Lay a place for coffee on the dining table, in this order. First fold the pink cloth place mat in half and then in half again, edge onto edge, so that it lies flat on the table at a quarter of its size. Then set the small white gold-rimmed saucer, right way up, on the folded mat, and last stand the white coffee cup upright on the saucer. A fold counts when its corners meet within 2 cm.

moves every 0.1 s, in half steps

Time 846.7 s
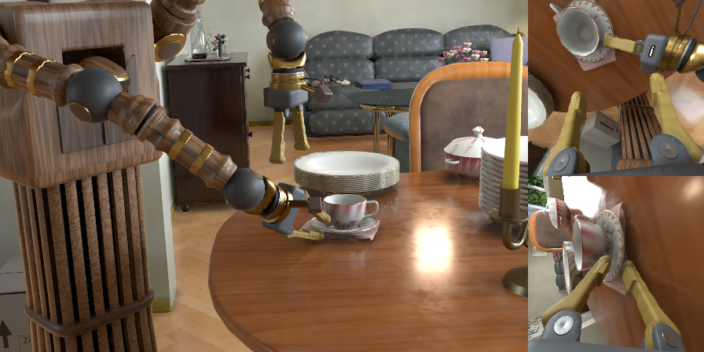C515 R523607551564553555459585466018e423534531 L509573557500600500456500410099e482464610

R483498507
R483498506e493546516
hold
R482496504
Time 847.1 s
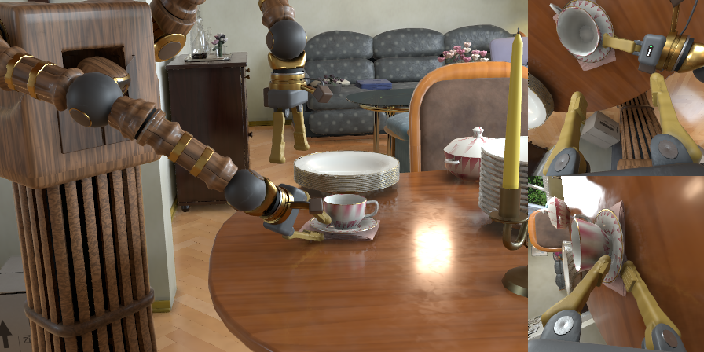C515 R524608551564553555459585466018e422536531 L509573557500600500456500410099e482464610

hold
hold
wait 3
R480494504
R478496504
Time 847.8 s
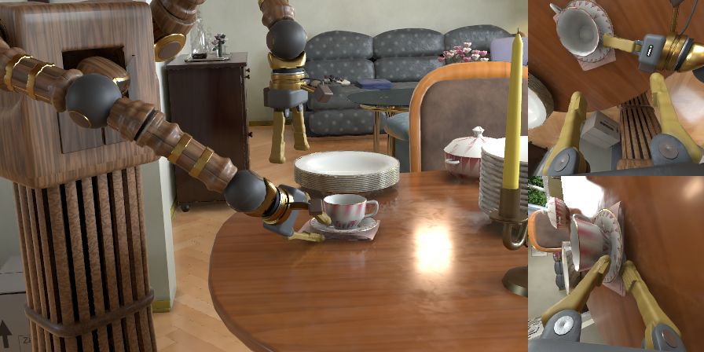C515 R523608551564553555459585466018e422537531 L509573557500600500456500410099e482464610

hold
R476496505
R477496507
R477496507
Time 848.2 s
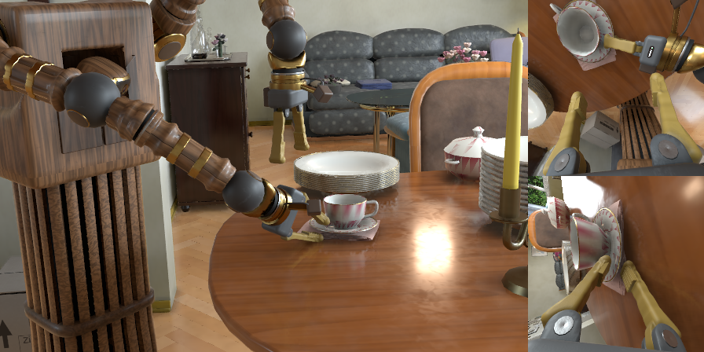C515 R523608551564553555459585466017e422536530 L509573557500600500456500410099e482464610

R477496507500502498500
hold
hold
R483496506
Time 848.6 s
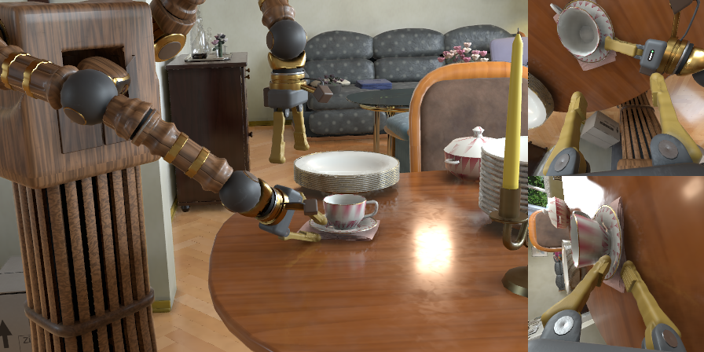C515 R522608551565553555460585466018e421535528 L509573557500600500456500410099e482464610

hold
hold
hold
hold
R486492501
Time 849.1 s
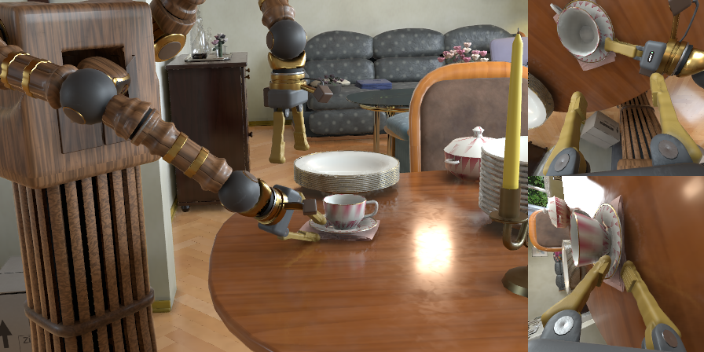C515 R521608552565553555460585466018e421534527 L509573557500600500456500410099e482464610

R485488499
R484486493
R483484487
R480486482
